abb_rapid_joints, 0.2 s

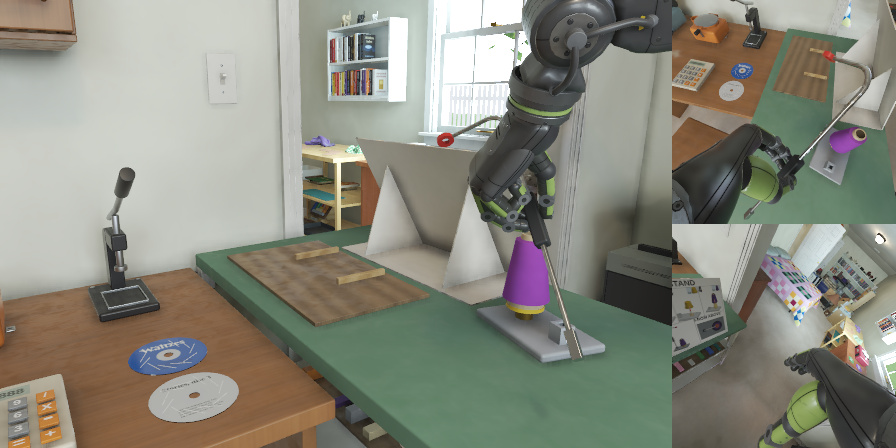R joints 97 29 -51 101 67 -115 57, 484 -127 469, 0 0 -100, 100 0 0, 96, tips 15 -12 123, 21 106 124, 4 106 125, -13 107 122, -28 104 102. L joints 56 100 -65 68 124 -76 -2, 311 610 228, -22 -57 -79, -85 -28 44, 12, tips 15 -32 124, 24 -58 126, 7 -59 126, -10 -43 56, -22 -42 51. Torso joints 467. Base. Camera 78 1179 361, 67 -70 -24, -72 -69 -1
T_ROB_R: MoveAbsJ [97.5,29.3,-51.4,100.7,66.8,-115.3,57.3], vmax, fine, tool0;
T_ROB_R: g_MoveTo 96.0;
T_ROB_R: Set_thumb [15.0,-11.9,123.1];
T_ROB_R: Set_index [21.1,105.6,124.2];
T_ROB_R: Set_middle [4.0,106.2,125.3];
T_ROB_R: Set_ring [-12.5,106.7,121.6];
T_ROB_R: Set_little [-28.1,104.4,102.2];
T_ROB_L: MoveAbsJ [55.7,99.9,-65.0,68.3,124.2,-75.9,-2.1], vmax, fine, tool0;
T_ROB_L: g_MoveTo 11.6;
T_ROB_L: Set_thumb [15.1,-32.0,124.3];
T_ROB_L: Set_index [24.2,-58.5,125.5];
T_ROB_L: Set_middle [6.5,-58.6,125.8];
T_ROB_L: Set_ring [-10.2,-42.7,55.7];
T_ROB_L: Set_little [-21.9,-41.9,51.0];
Set_torso [466.9];
Set_base [0.0,0.0,0.0];

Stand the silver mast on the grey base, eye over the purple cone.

T_ROB_L: MoveAbsJ [56.9,98.9,-66.7,66.2,131.9,-79.6,-8.4], vmax, fine, tool0;
T_ROB_L: g_MoveTo 0.0;
T_ROB_L: Set_thumb [15.1,-44.0,121.3];
T_ROB_L: Set_index [22.9,-52.1,123.5];
T_ROB_L: Set_middle [6.1,-53.0,123.5];
T_ROB_L: Set_ring [-10.5,-42.2,56.2];
T_ROB_L: Set_little [-21.5,-41.8,51.0];
Set_base [-0.1,0.0,0.0];
